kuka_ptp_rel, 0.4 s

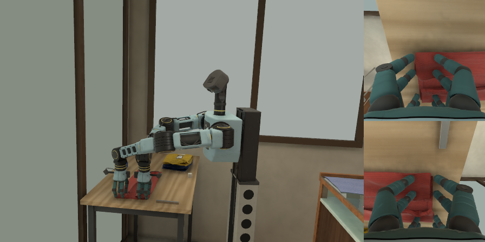R joints 85 -10 -110 64 94 -74 -8, 444 92 825, -1 -5 -100, 16 99 -5, 36, tips 19 -26 131, 19 26 131, -19 27 131, -19 -26 131. L joints 87 12 -113 58 -77 67 -56, 568 78 825, -1 -5 -100, -16 -99 5, 37, tips 18 26 131, 19 -26 131, -19 -26 131, -19 26 131. Torso joints 688. Base. Camera 344 1494 1450, -6 -99 -16, -100 5 4

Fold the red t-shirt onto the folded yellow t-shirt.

R: PTP_REL {A1 -1.25, A2 -0.51, A3 -0.32, A4 -1.55, A5 -0.53, A6 0.46, A7 -0.73}
R: GRIP(36.2)
L: PTP_REL {A1 -1.34, A2 -0.88, A3 -0.02, A4 -2.11, A5 -0.09, A6 -0.48, A7 -1.03}
L: GRIP(36.5)
